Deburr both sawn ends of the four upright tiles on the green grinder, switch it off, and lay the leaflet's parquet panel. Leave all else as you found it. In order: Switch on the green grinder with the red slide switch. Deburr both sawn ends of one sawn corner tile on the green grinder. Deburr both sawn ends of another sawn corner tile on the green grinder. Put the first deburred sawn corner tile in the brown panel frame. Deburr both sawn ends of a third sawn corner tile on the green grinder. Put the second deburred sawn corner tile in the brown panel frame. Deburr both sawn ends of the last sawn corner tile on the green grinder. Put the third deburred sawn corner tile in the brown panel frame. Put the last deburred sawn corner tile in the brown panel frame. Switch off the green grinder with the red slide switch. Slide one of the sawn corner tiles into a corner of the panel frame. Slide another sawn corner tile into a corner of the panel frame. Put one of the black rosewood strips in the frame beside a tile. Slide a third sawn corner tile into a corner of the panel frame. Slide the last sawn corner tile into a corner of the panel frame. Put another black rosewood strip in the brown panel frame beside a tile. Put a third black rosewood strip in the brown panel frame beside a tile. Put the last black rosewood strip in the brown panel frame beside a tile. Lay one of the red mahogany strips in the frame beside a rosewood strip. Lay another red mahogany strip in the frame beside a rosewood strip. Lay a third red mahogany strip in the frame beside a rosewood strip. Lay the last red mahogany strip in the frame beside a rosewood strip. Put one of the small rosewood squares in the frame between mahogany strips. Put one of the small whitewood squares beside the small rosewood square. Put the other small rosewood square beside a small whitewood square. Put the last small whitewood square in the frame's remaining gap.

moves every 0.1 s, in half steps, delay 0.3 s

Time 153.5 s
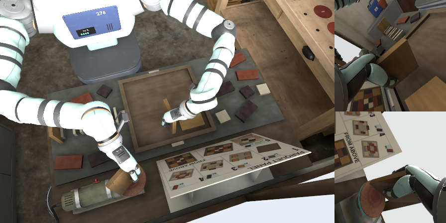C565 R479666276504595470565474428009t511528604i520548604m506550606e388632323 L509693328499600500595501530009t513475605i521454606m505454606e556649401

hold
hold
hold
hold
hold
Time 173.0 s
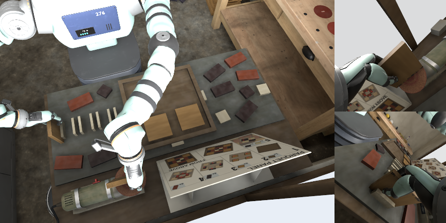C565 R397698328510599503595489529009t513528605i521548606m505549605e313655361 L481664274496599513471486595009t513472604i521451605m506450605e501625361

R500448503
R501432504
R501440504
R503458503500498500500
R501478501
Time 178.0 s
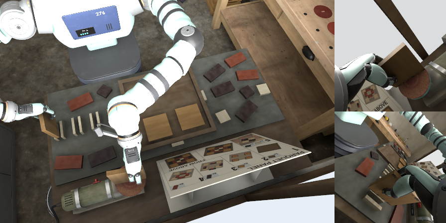C565 R397683328510599504595489529009t513527605i522547606m505549605e313645359 L481665276505597476471525593009t511473604i520452605m505450605e520624367

hold
hold
Lt504484495m499507497
hold
L501496501
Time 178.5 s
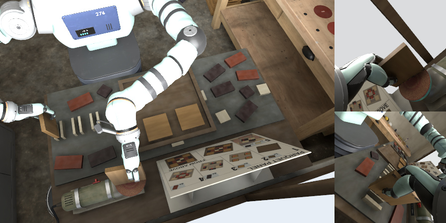C565 R397683328510599504595489529009t513527605i522547606m505549605e313645359 L480665276508594467472533590009t511473604i520452605m506450605e522625367

hold
hold
hold
hold
hold
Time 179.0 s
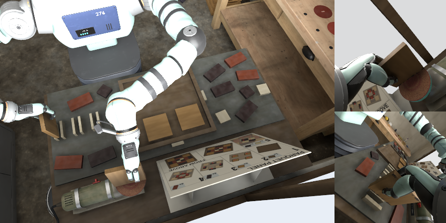C565 R397683328510599504595489529009t513527605i522547606m505549605e313645359 L480665276508594468472533590009t512473604i520452605m506450605e521625367

hold
Rt504519493i496488495m500494497
L500502503
L500504503500502500500
L503504503
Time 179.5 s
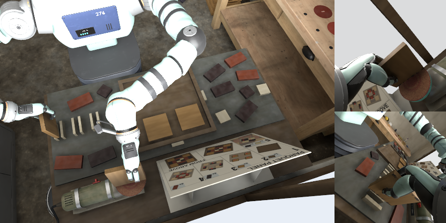C565 R397683328510599504595489529009t513527605i522547606m505549605e313645359 L480665276508594468472533590009t512473604i520452605m506450605e521625367

L503502503501500499500
hold
hold
hold
L501498501t504484494
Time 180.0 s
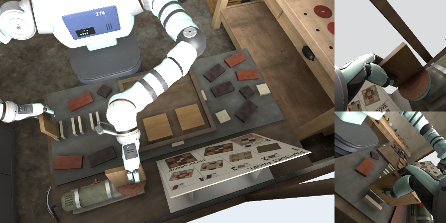C565 R397683328510599504595489529009t513527605i520548606m505549605e313645359 L481666276508594468473533591009t512473604i520452605m506450605e521626367

L501500501
hold
L501498504
L501498504
L503500503
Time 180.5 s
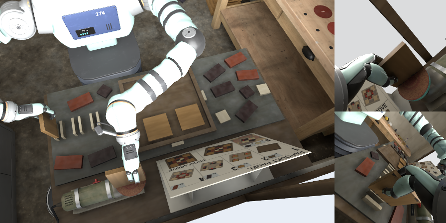C565 R397683328510599504595489529009t513527605i520548606m505549605e313645359 L480667276508594468473533591009t513473604i520451605m506451605e521626367

hold
hold
L500498503
L501500501
hold
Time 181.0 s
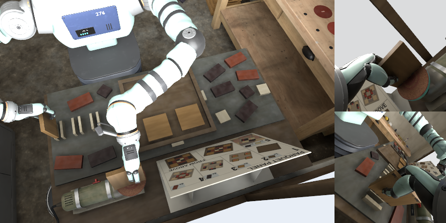C565 R397683328510599504595489529009t513527605i520548606m505549605e313645359 L481667276508594468473533591009t514473604i520451605m506451605e521626367

Lt500484495m499505498
L501500501
L501502501
L500494503t499484495m500503499
L500480503
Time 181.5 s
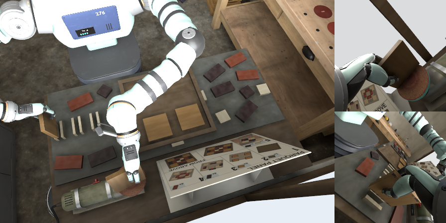C565 R397683328510599503595489529009t513527605i520548606m505549605e313645359 L481668275508594468473533590009t515473604i520450605m505452604e521626367

L503472500
L503474500
L501478501t500484494m500506497
hold
hold
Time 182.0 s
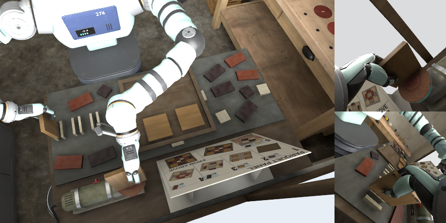C565 R397683328510599504595489529009t513527605i520548606m505549605e313645359 L481665275508595469473533591009t513472605i520451605m505451605e520625367

hold
hold
hold
hold
hold
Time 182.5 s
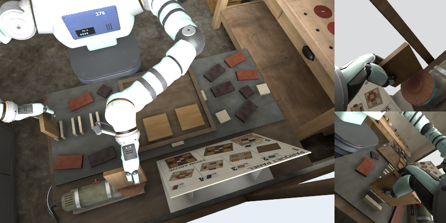C565 R397683328510599504595489529009t513527605i520548606m505549605e313645359 L481663275508595468473533591009t512472604i520451605m505450605e520624367

hold
Lt503485495
hold
hold
hold
